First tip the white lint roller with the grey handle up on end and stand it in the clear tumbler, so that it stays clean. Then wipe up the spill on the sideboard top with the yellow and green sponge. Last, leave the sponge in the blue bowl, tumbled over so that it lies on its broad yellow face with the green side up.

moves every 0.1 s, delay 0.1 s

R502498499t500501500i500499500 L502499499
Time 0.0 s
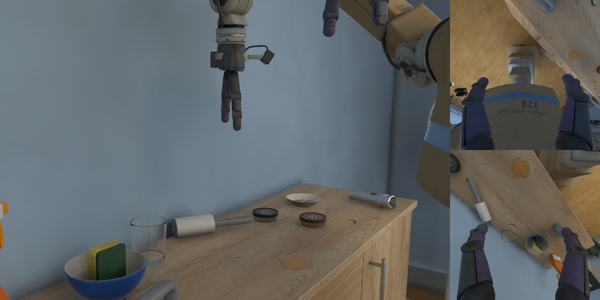C509 R504526486500600500516500401126t500426646i500574647e554447507 L541487403500600500485500599126t500575646i500426647e591432359

R501504505500499501500t500512500i500488500
R501513514499498504500
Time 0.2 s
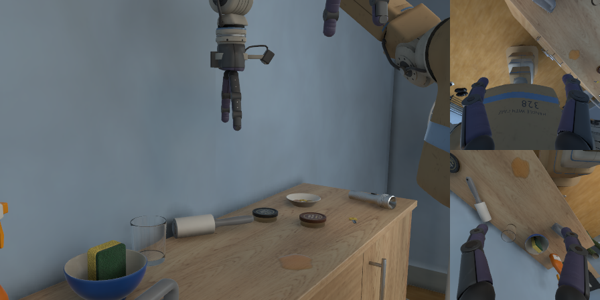C509 R504527487500600500516500401124t500430647i500570647e555448508 L541487403500600500484500599126t500575646i500426647e591432359

R501522523498498506500t500510499i500490499
R500529531498497508500t500507499i500490499
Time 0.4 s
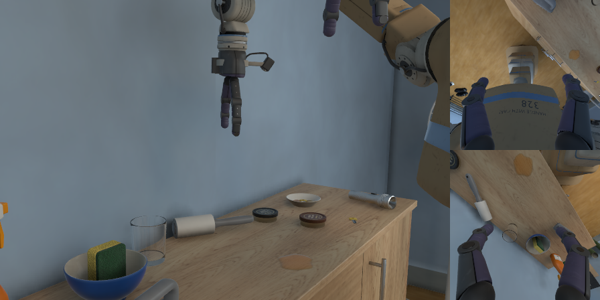C509 R504532492495600498518499402107t500438646i500561647e557451514 L541487403500600500484500599126t500575646i500426647e591432359

R500534534498496509500t500506500i500489500
R500535536498496509500t500505500i500488500
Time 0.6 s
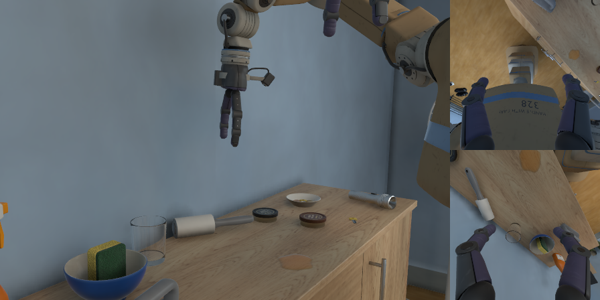C509 R503540500489599496521498402096t500442646i500555646e560458522 L541487403500600500484500599126t500575646i500426647e591432359

R500535536498496509500t500506500i500488500
R500534536499496509500t500507500i500488500
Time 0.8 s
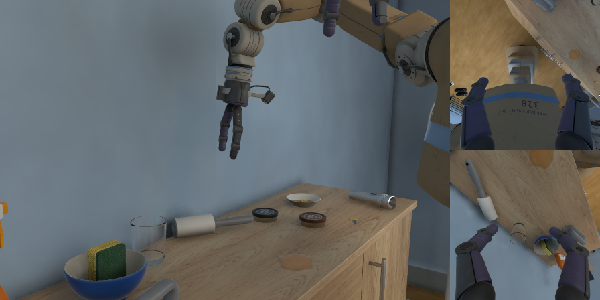C509 R502548508483598493524498403085t500446646i500548647e564465529 L541487403500600500484500599126t500575646i500426647e591432359

R500534538499496510500t500508500i500488500
R499533539498496510500t500508500i500488500
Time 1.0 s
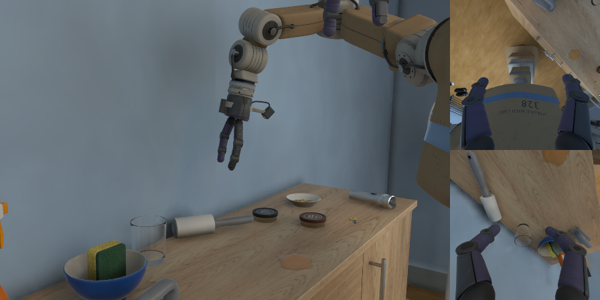C509 R502556516477597491527498404073t500450646i500540647e569475535 L541487403500600500484500599126t500575646i500426647e591432358

R499531541498496510500t500508500i500490500
R499528542499496511500t500508500i500495500e523571513
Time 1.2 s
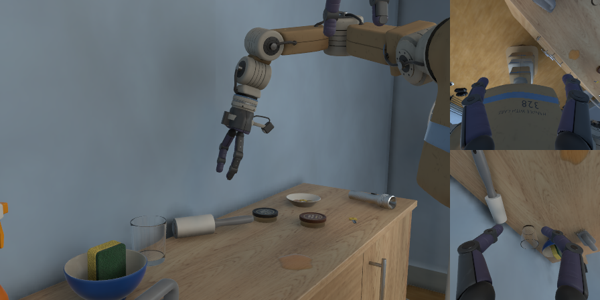C509 R501563525470595488531498405061t500456646i500534647e575486539 L541487403500600500484500599126t500575646i500426647e591432358

R499528540498496510500t500509500i500496500
R502528542498496509500t500511500
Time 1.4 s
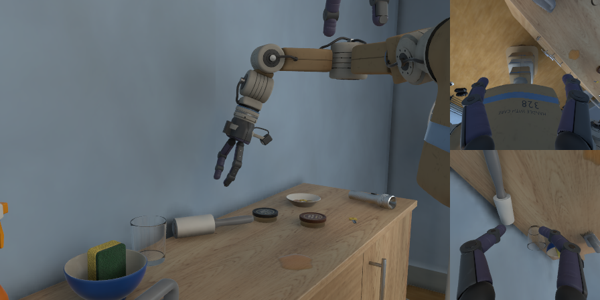C509 R500570534463592484534498406054t500461646i500532647e579501540 L541487403500600500484500599126t500575646i500426647e591432358

R501523539499496510500t500510499i500483496
R501518531499498508500t500504500i500499500
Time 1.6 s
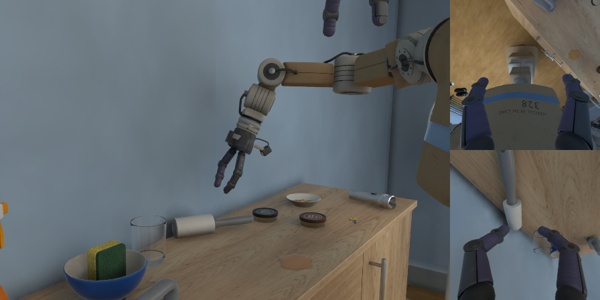C509 R500575542458589481537498407042t500468646i500527646e581506540 L541487403500600500484500599126t500575646i500426647e591432358

R501511521500499505500t500511498i500487497 L502499498
R501502510t500500501i500507502
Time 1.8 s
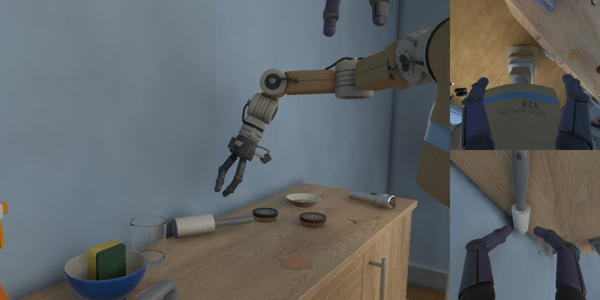C509 R500579547455587480539499408035t500471645i500523645e580506540 L541487403500600500484500599126t500575646i500426647e591432358

Ri500507501
Rt500495501
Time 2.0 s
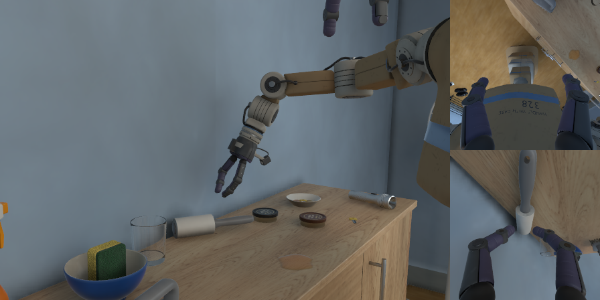C509 R499579548454587481539500408038t500471646i500526646e580506540 L541487403500600500484500599126t500575646i500426647e591432358

hold
hold
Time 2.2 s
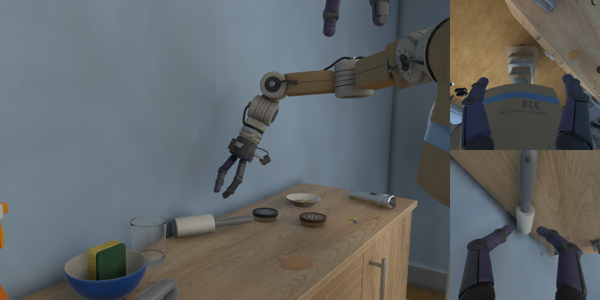C509 R499579548454587481538500408043t500469646i500529646e580506540 L541487403500600500484500599126t500575646i500426647e591432358

R503507498499500501500
R503517498497500502500
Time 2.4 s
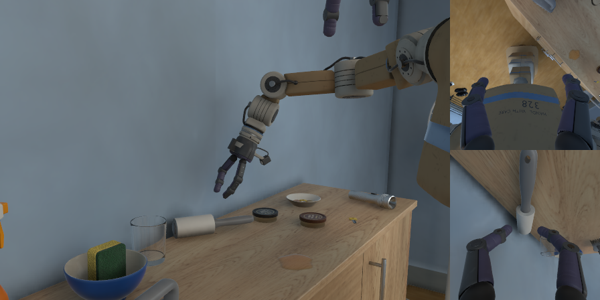C509 R499580548454587480538499408044t500469646i500530646e580507540 L541487403500600500484500599126t500575646i500426647e591432358

R502524499496500503500
R502526499496500503500
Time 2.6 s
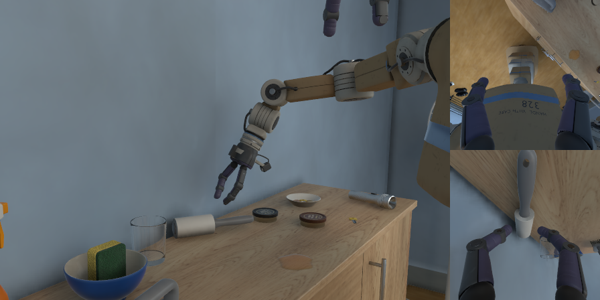C509 R499586548452585477539497408044t500469646i500530646e579509539 L541487403500600500484500599126t500575646i500426647e591432358

R503527498497500503500
R503526498497501502500
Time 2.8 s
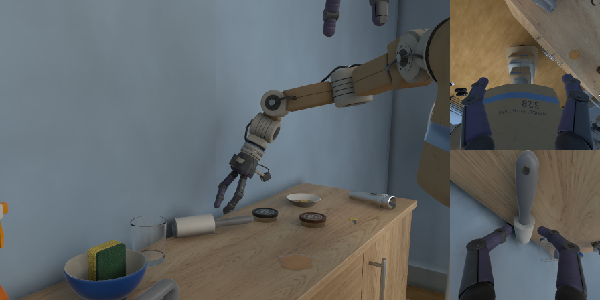C509 R500592548451583475539495408044t500469646i500530646e578513538 L541487403500600500484500599126t500575646i500426647e591432358

R502520498498501502500
R502514498499500501500
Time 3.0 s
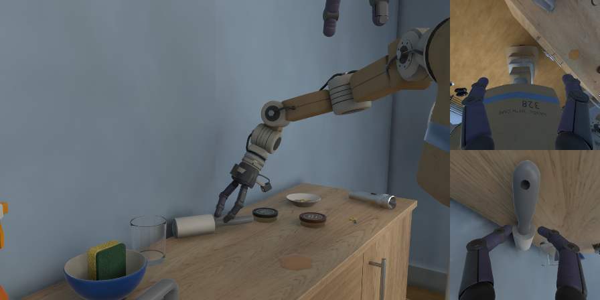C509 R499597548450582474538494408044t500469646i500530646e577516536 L541487403500600500484500599126t500575646i500426647e591432358

R502507498499500501500
hold
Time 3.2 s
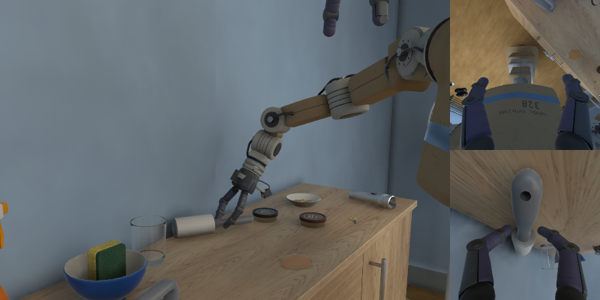C509 R499600548449582473538493408044t500469646i500530646e575518535 L541487403500600500484500599126t500575646i500426647e591432358

hold
hold
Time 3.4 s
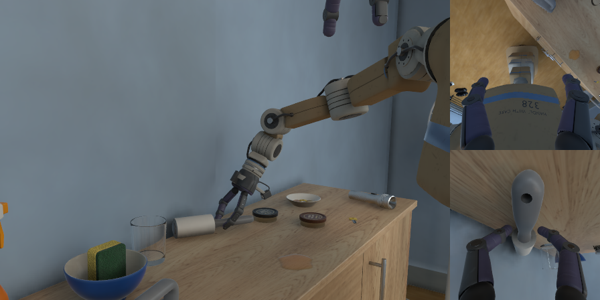C509 R499600548449582473538493408044t500469646i500530646e575518535 L541487403500600500484500599126t500575646i500426647e591432358

R502498498
Rt500505500i500495500
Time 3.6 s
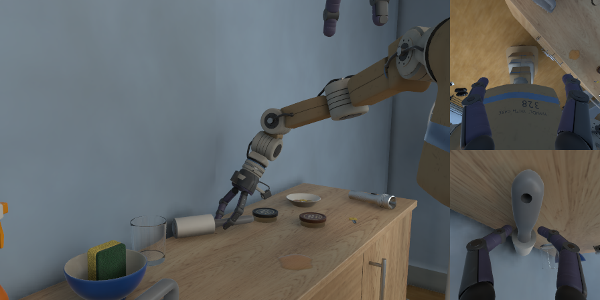C509 R499600548449582473538493408044t500469646i500530646e575518535 L541487403500600500484500599126t500575646i500426647e591432358

hold
Rt500505500
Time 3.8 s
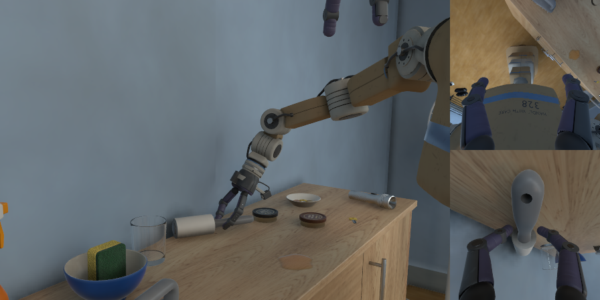C509 R499600548449582473538493408037t500473646i500527646e575518535 L541487403500600500484500599126t500575646i500426647e591432358

Rt500505500i500496500
Rt500505500i500496500
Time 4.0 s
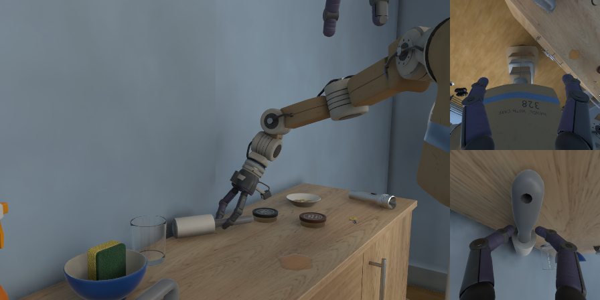C509 R499600548449582473538493408033t500476646i500525646e575518535 L541487403500600500484500599126t500575646i500426647e591432358

Rt500505500i500496500
Rt500505500i500496500
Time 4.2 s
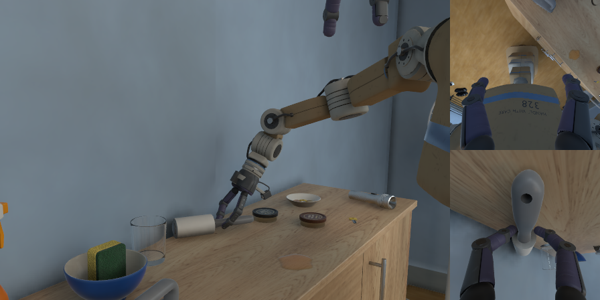C509 R499600548449582473538493408027t500479646i500522646e575518535 L541487403500600500484500599126t500575646i500426647e591432358

Rt500505500i500496500
Rt500505500i500496500
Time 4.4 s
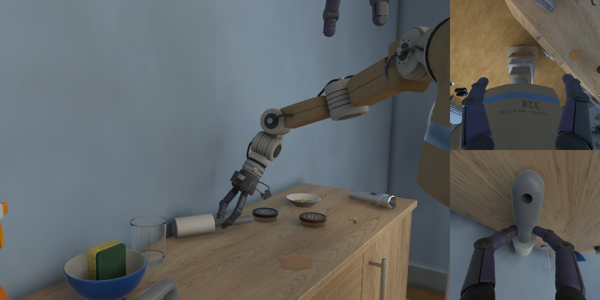C509 R499600548449582473538493408022t500482646i500520646e575518535 L541487403500600500484500599126t500575646i500426647e591432358

Rt500505500i500496500
Rt500507497i500490497
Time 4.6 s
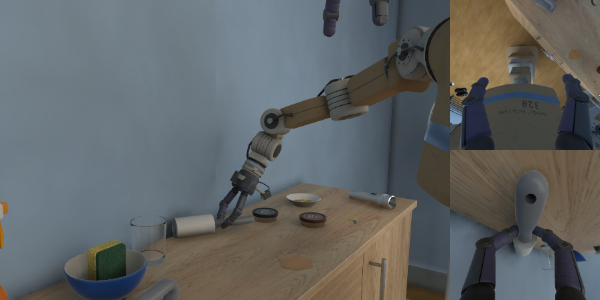C509 R499600548449582473538493408019t500484647i500520647e575518535 L541487403500600500484500599126t500575646i500426647e591432358

Rt500520490i500469485
Rt500532480i500454469
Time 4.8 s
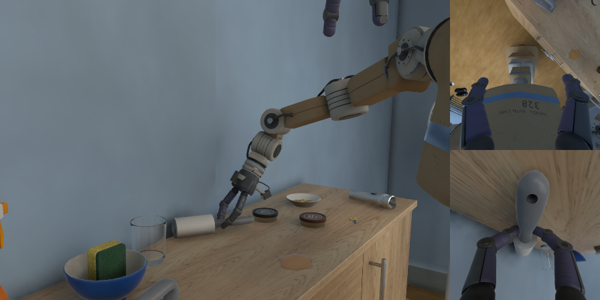C509 R499600548449582473538493408016t500485646i500518646e575518535 L541487403500600500484500599126t500575646i500426647e591432358

Rt500534477i500451463
R503495498t500534478i500451464
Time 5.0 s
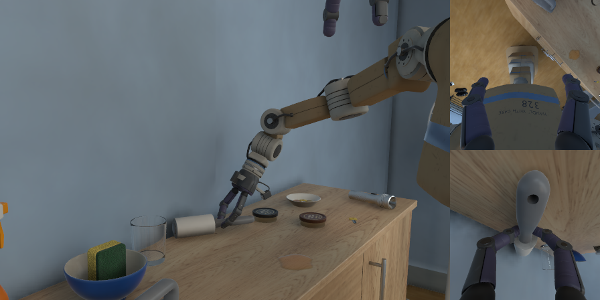C509 R499600548449582473538493408015t500487645i500518646e575518535 L541487403500600500484500599126t500575646i500426647e591432358

R503486498
R502476498i500450463
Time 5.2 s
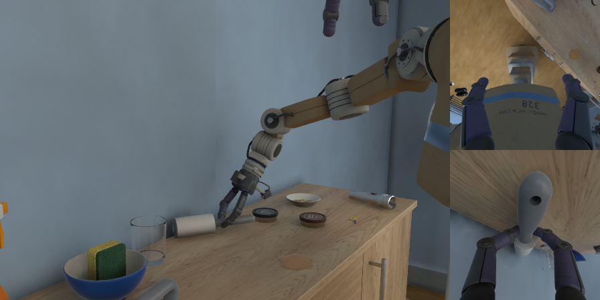C509 R499598548449582473538493408015t500487645i500518646e576517536 L541487403500600500484500599126t500575646i500426647e591432358

R502469497502497499500t500533479
R501466495503494498500
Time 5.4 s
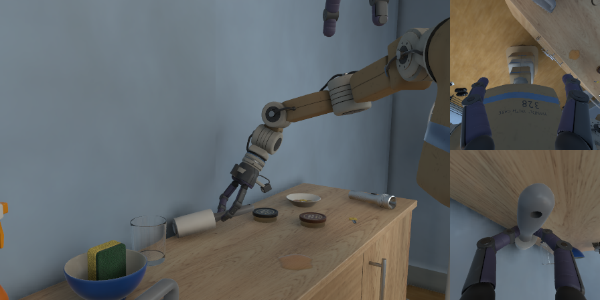C509 R499592548450582473540494408015t500487645i500518646e578513538 L541487403500600500484500599126t500575646i500426647e591432358

R498470494505491497500
R498475493508488496500
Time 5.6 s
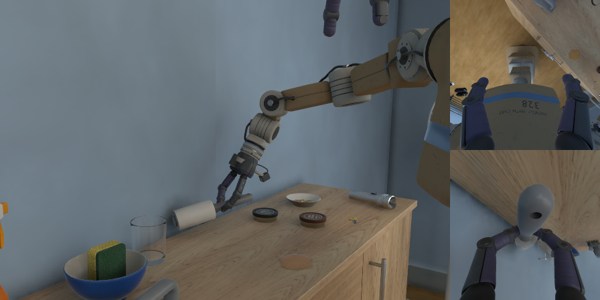C509 R499586547454584473545496411015t500487645i500518646e576509538 L541487403500600500484500599126t500575646i500426647e591432358

R497478493509486495500
R497480492509485495500
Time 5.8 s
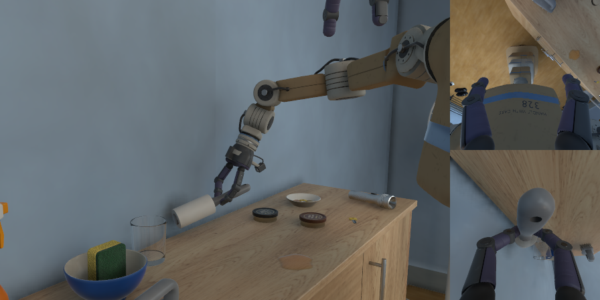C509 R498582546460588475554501416015t500487645i500518646e572506538 L541487403500600500484500599126t500575646i500426647e591432358

R497481490509484495500
R497481490510484494500e472492489
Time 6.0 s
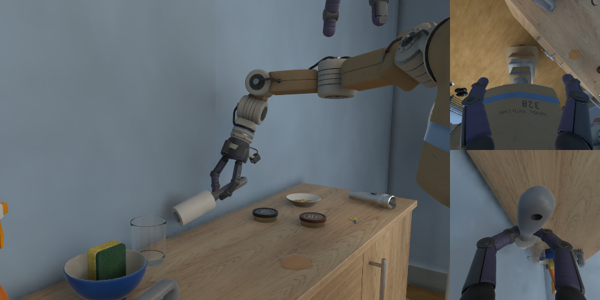C509 R497578545466591477564504423015t500487645i500518646e567506536 L541487403500600500485500599126t500575646i500426647e591432358

R496481490510484494500e474487488
R495480490510484495500e476483489
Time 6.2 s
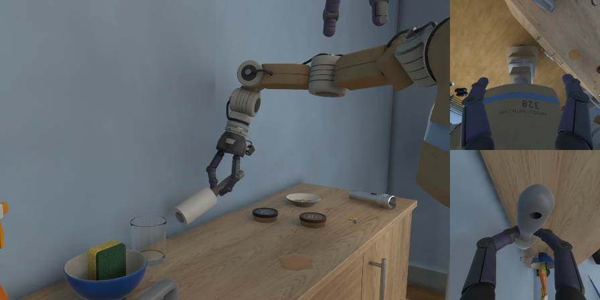C509 R496575543473594480573507432015t500487645i500518646e562503534 L541487403500600500484500599126t500575646i500426647e591432358

R495480490510485495500e479480489
R495480491510485495500e480476488
